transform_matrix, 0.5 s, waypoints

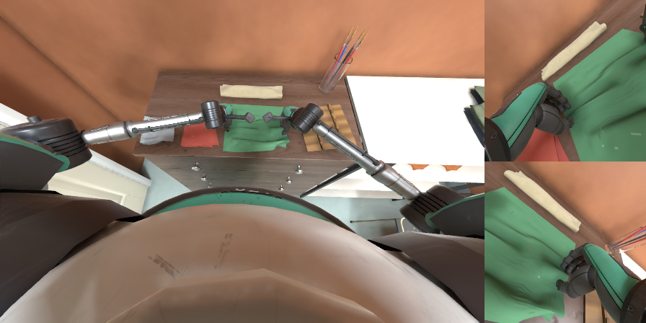R 456 -121 167, -1 0 -100, 100 3 -1, 22, tips 15 27 124, 21 65 125, 4 63 125, -13 63 122, -28 66 109. L 447 102 168, 0 0 -100, -100 -2 0, 17, tips 15 -30 125, 21 -61 126, 4 -63 125, -12 -63 122, -28 -64 109. Base. Head 6 66. Camera 71 6 718, 38 4 -93, 10 -100 0
right matrix: -0.027 1.000 -0.011 0.456 1.000 0.027 -0.002 -0.121 -0.002 -0.011 -1.000 0.167; gripper: 0.022; thumb: 0.015 0.027 0.124; index: 0.021 0.065 0.125; middle: 0.004 0.063 0.125; ring: -0.013 0.063 0.122; little: -0.028 0.066 0.109
left matrix: 0.023 -1.000 0.001 0.447 -1.000 -0.023 -0.004 0.102 0.004 -0.001 -1.000 0.168; gripper: 0.017; thumb: 0.015 -0.030 0.125; index: 0.021 -0.061 0.126; middle: 0.004 -0.063 0.125; ring: -0.012 -0.063 0.122; little: -0.028 -0.064 0.109
base: 0.000 0.000 0.000
head: 0.100 1.152

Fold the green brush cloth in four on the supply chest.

right matrix: -0.026 0.999 -0.018 0.455 1.000 0.026 -0.005 -0.122 -0.004 -0.018 -1.000 0.163; gripper: 0.005; thumb: 0.015 0.036 0.125; index: 0.021 0.058 0.125; middle: 0.004 0.054 0.125; ring: -0.013 0.052 0.122; little: -0.027 0.054 0.109
left matrix: 0.023 -1.000 -0.008 0.445 -1.000 -0.023 -0.001 0.103 0.001 0.008 -1.000 0.164; gripper: 0.000; thumb: 0.015 -0.040 0.125; index: 0.021 -0.048 0.125; middle: 0.004 -0.053 0.125; ring: -0.012 -0.053 0.122; little: -0.028 -0.055 0.109
